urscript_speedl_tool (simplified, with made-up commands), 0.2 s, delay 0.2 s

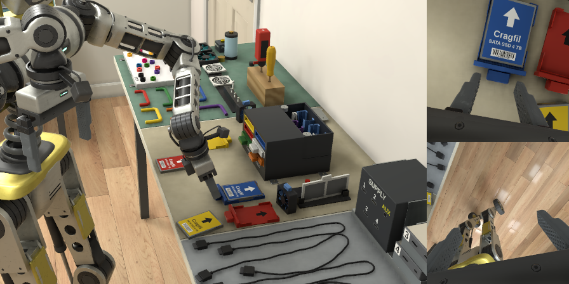R -252 518 866, 0 100 0, -51 0 -86, 110. L 5 896 1299, 33 94 10, 27 0 -96, 50. Base. Camera 931, 0 50 86, 100 -1 0

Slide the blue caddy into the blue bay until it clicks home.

right: speedl(in_tool([0.000, 0.000, 0.000, 0.00, 0.00, 0.00]), a=5)
right: rq_move(0)
left: speedl(in_tool([0.000, 0.000, 0.027, 0.00, 0.00, 0.00]), a=5)
left: rq_move(140)
set_base([0.000, 0.000, 0.00])
